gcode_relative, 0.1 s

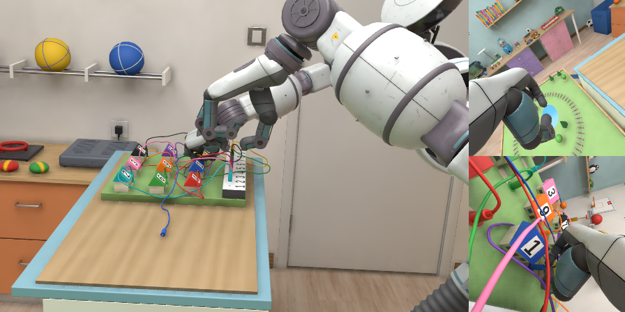R 706 -560 76, -7 -61 -79, 99 -11 0, 0, tips 23 47 134, 27 67 136, 9 55 93. L 523 457 406, 0 0 -100, -100 0 0, 7, tips 24 -38 133, 26 -78 135, 8 -54 93. Base. Camera 446 1442 688, 7 -96 -28, -99 -9 5

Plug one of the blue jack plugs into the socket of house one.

T1 G91 G1 X-0.6 Y0.6 Z-2.3
T1 M100 (thumb) 0.0 2.0 -0.6
T1 M100 (index) 0.2 -1.4 -1.0
T1 M100 (middle) 0.0 0.0 -2.0
T2 G91 G1 X0.0 Y0.0 Z0.0 A0.0 B0.0 C0.0 S7.5
